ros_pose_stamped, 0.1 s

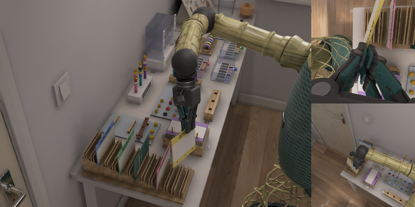R 523 124 222, -16 26 -95, 91 -33 -25, 2. Base. Camera 425 1061 1091, 17 -75 -64, -97 -23 1
pose: {position: {x: 0.5231, y: 0.1242, z: 0.2219}, orientation: {x: -0.816, y: -0.556, z: -0.007, w: 0.155}}
gripper: {position: 0.0020}
base: {forward: 0.0000, left: 0.0000, turn_left: 0.000}

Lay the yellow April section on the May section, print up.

pose: {position: {x: 0.5198, y: 0.1048, z: 0.2207}, orientation: {x: -0.836, y: -0.505, z: -0.008, w: 0.215}}
gripper: {position: 0.0000}
base: {forward: -0.0001, left: 0.0000, turn_left: 0.000}
